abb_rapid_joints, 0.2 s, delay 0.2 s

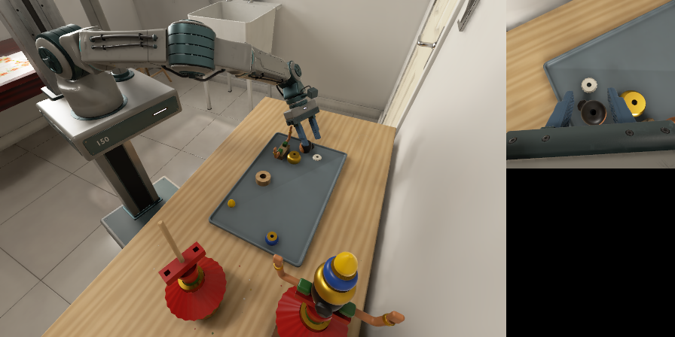R joints -16 81 58 79 68 -74 116, 598 417 72, 60 -13 -79, -22 -98 0, 48. Torso joints 572. Base. Camera 870 -194 596, -46 52 -72, 76 64 -2
MoveAbsJ [-15.9,80.6,58.4,78.8,68.2,-73.7,115.9], vmax, fine, tool0;
g_MoveTo 48.1;
Set_torso [572.4];
Set_base [0.0,0.0,0.0];

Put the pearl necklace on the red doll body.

MoveAbsJ [-16.7,84.2,56.5,72.6,66.8,-70.1,113.3], vmax, fine, tool0;
